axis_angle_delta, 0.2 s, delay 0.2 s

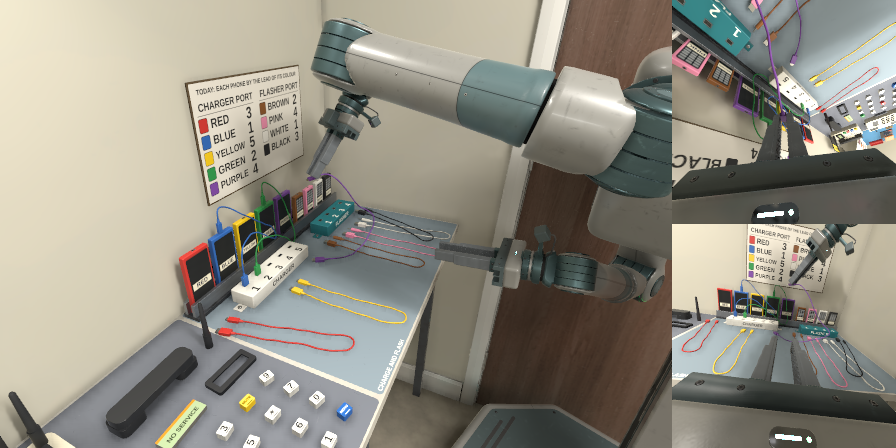R 371 133 113, 96 27 -10, 28 -96 1, 26. L 717 216 239, 13 57 -81, -97 23 1, 11. Base. Camera 7 814 569, 64 -61 -46, -69 -72 -1

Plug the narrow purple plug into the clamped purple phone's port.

right position: 0.0 0.0 0.0; rotation: -0.66 0.41 0.63 0.1
left position: 2.3 1.1 -0.1; rotation: -0.35 -0.02 0.94 32.8; gripper: 0.0
base: 0.0 0.0 0.0
